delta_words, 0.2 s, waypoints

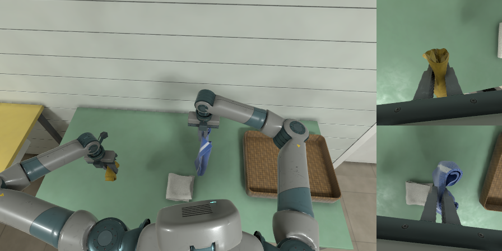R 49 930 594, -1 100 0, 99 1 -11, 10. L -388 1059 492, 10 99 0, 99 -10 -10, 19. Base. Camera 1228, -1 81 58, 100 2 0

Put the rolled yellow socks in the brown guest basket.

R right 79 up 19 away 30 tipright 1 close 5 L right 95 up 1 away 1 tipnear 1 cw 1 tipright 4 close 10 B500500500
